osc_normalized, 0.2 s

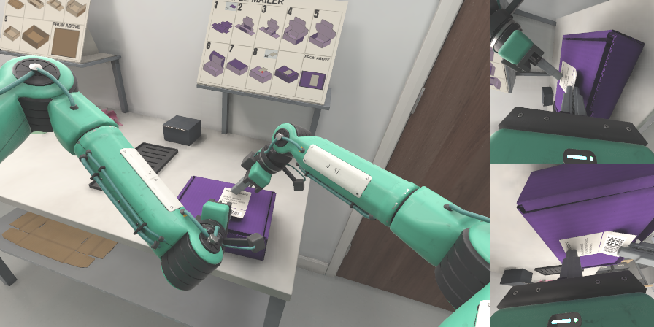R 664 -38 96, -4 58 -82, -100 -9 -2, 0. L 566 -47 95, 90 8 -43, -43 -4 -90, 2. Base. Camera 172 -194 521, 80 23 -55, 31 -95 7

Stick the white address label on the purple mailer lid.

[0.000, 0.000, 0.000, 0.000, 0.000, 0.000, 1.00, -0.007, -0.001, 0.010, -0.004, 0.005, 0.000, 0.72, 0.000, 0.000, 0.000]
